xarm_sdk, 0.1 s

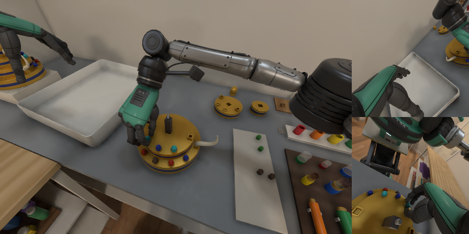R 437 56 88, 0 0 -100, -85 52 0, 16, tips 15 31 125, 24 62 126, 6 63 125, -10 42 57, -22 41 52. L 563 303 223, 0 0 -100, -79 61 0, 96, tips 15 12 123, 21 -106 124, 4 -106 125, -13 -107 122, -28 -104 102. Base. Head -3 31. Camera 201 -5 404, 70 -4 -72, -5 -100 1
right.set_servo_cartesian([436.9, 55.7, 88.4, -179.9, -0.2, -121.6])
right.set_gripper_position(141)
right.move_thumb(14.8, 31.4, 124.5)
right.move_index(23.6, 61.6, 125.6)
right.move_middle(5.5, 63.1, 125.4)
right.move_ring(-9.7, 42.5, 57.3)
right.move_little(-22.0, 41.0, 51.8)
left.set_servo_cartesian([562.8, 303.2, 223.1, -180.0, -0.2, -127.6])
left.set_gripper_position(850)
left.move_thumb(15.1, 12.0, 123.1)
left.move_index(21.1, -105.7, 124.2)
left.move_middle(4.0, -106.2, 125.3)
left.move_ring(-12.5, -106.9, 121.5)
left.move_little(-28.1, -104.4, 102.2)
base.move(0.0, 0.0, 0.0)
head.move(-3.0, 31.0)

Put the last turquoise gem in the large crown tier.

right.set_servo_cartesian([437.2, 55.8, 97.4, -179.9, -0.2, -121.6])
right.set_gripper_position(125)
right.move_thumb(14.9, 33.8, 124.5)
right.move_index(23.6, 59.7, 125.8)
right.move_middle(6.6, 60.1, 125.4)
right.move_ring(-9.7, 41.1, 63.4)
right.move_little(-21.4, 39.5, 57.0)
left.set_servo_cartesian([562.7, 303.1, 223.2, -180.0, -0.2, -127.6])
